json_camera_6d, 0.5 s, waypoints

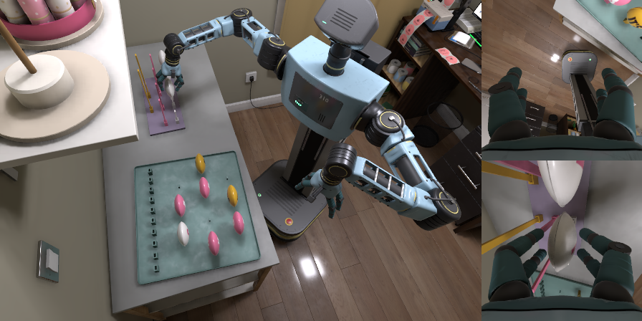R -331 -345 1357, -28 55 78, 92 -8 38, 50, tips 19 -33 131, 19 33 131, -19 33 131, -19 -33 131. L 242 114 918, -3 51 86, -70 -62 35, 112, tips 19 66 131, 19 -66 131, -19 -66 131, -19 66 131. Base. Camera 1157, 3 -52 -86
{"right": {"position": [-0.331, -0.345, 1.357], "rotation": [-0.277, -0.828, 0.487, 0.919, -0.081, 0.385], "gripper": 0.050, "thumb": [0.019, -0.033, 0.131], "index": [0.019, 0.033, 0.131], "middle": [-0.019, 0.033, 0.131], "ring": [-0.019, -0.033, 0.131]}, "left": {"position": [0.242, 0.114, 0.918], "rotation": [-0.709, 0.593, -0.382, -0.705, -0.620, 0.345], "gripper": 0.112, "thumb": [0.019, 0.066, 0.131], "index": [0.019, -0.066, 0.131], "middle": [-0.019, -0.066, 0.131], "ring": [-0.019, 0.066, 0.131]}, "base": [0.000, 0.000, 0.000]}

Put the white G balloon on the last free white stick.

{"right": {"position": [-0.330, -0.367, 1.321], "rotation": [-0.277, -0.828, 0.487, 0.919, -0.081, 0.385], "gripper": 0.057, "thumb": [0.019, -0.037, 0.131], "index": [0.019, 0.037, 0.131], "middle": [-0.019, 0.037, 0.131], "ring": [-0.019, -0.037, 0.131]}, "left": {"position": [0.243, 0.114, 0.919], "rotation": [-0.709, 0.593, -0.383, -0.705, -0.620, 0.344], "gripper": 0.112, "thumb": [0.019, 0.066, 0.131], "index": [0.019, -0.066, 0.131], "middle": [-0.019, -0.066, 0.131], "ring": [-0.019, 0.066, 0.131]}, "base": [0.000, 0.000, 0.000]}
